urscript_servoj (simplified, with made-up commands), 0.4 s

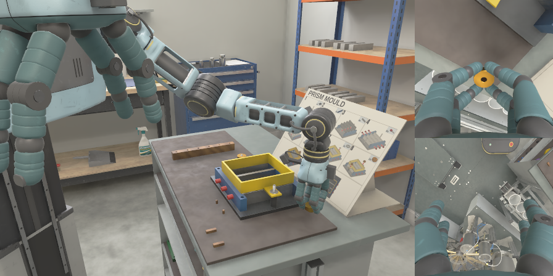R joints -43 132 60 105 -59 90 139, 427 -198 454, 0 0 -100, 0 100 0, 112, tips 19 -66 131, 19 66 131, -19 66 131, -19 -66 131. L joints 37 29 -27 58 -142 86 83, 534 362 71, 1 0 -100, 20 98 0, 2, tips 19 8 130, 19 -10 130, -19 -9 130, -19 9 130. Torso joints 885. Base. Camera 631 -369 539, -44 82 -37, 89 46 -3
right: servoj([-0.7420, 2.3020, 1.0466, 1.8313, -1.0246, 1.5729, 2.4216])
right: rq_move(0)
right: set_thumb([0.019, -0.066, 0.131])
right: set_index([0.019, 0.066, 0.131])
right: set_middle([-0.019, 0.066, 0.131])
right: set_ring([-0.019, -0.066, 0.131])
left: servoj([0.6434, 0.5070, -0.4679, 1.0107, -2.4807, 1.5023, 1.4477])
left: rq_move(251)
left: set_thumb([0.019, 0.008, 0.130])
left: set_index([0.019, -0.010, 0.130])
left: set_middle([-0.019, -0.009, 0.130])
left: set_ring([-0.019, 0.009, 0.130])
set_torso([0.885])
set_base([0.000, 0.000, 0.0000])

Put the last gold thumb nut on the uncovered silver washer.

left: servoj([0.3144, 0.7138, -0.2409, 1.5718, -2.3932, 1.7284, 2.0978])
left: rq_move(254)
left: set_thumb([0.018, 0.002, 0.128])
left: set_index([0.019, 0.001, 0.126])
left: set_middle([-0.019, 0.002, 0.126])
left: set_ring([-0.019, 0.000, 0.126])
set_base([0.000, 0.000, 0.0003])
